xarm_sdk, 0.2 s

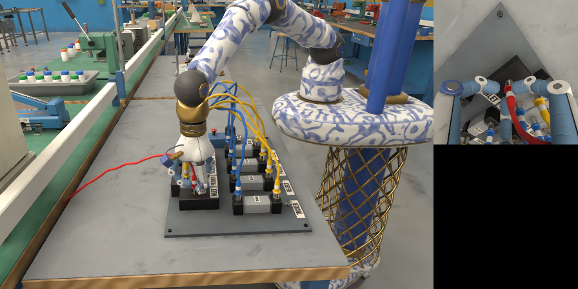R 498 399 869, 0 0 -100, 34 -94 0, 20, tips 0 -19 132, 15 9 132, -15 9 132. Base. Camera 480 1046 1309, -5 -89 -45, -100 5 -1
arm.set_servo_cartesian([498.1, 399.2, 868.5, 179.9, 0.3, 19.8])
arm.set_gripper_position(119)
arm.move_thumb(0.0, -18.5, 132.3)
arm.move_index(15.4, 8.9, 132.4)
arm.move_middle(-15.2, 8.8, 132.0)
base.move(0.0, 0.0, 0.0)

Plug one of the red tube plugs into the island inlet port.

arm.set_servo_cartesian([499.2, 398.3, 869.3, 179.9, 0.3, 19.3])
arm.set_gripper_position(141)
arm.move_thumb(0.0, -18.5, 132.6)
arm.move_index(17.2, 10.7, 132.9)
arm.move_middle(-16.2, 10.0, 132.8)
base.move(0.0, -0.2, 0.0)
